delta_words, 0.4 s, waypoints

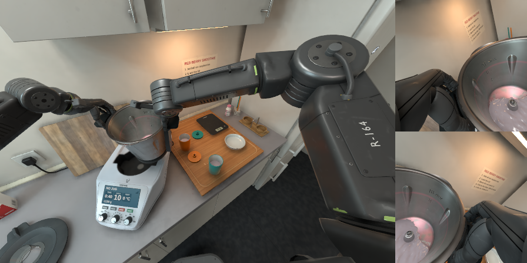R -120 313 390, -23 97 10, 5 -9 99, 58, tips 6 3 104, 13 74 105, 3 74 106, -11 73 102, -24 72 92. L -330 312 397, 25 96 8, -2 9 -100, 59, tips 6 -3 104, 13 -74 105, 2 -75 105, -11 -74 102, -23 -75 92. Base. Head -7 43. Camera 705, 0 69 73, 100 0 0

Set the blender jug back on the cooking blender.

R left 80 down 19 near 7 tipnear 6 ccw 2 close 15t509541492i504482499m501490499r501495500l500499500 L left 69 down 20 near 9 tipnear 6 tipleft 1 close 15t509459491i504520499m501509499r501504500l500501501 B500500500 E501500
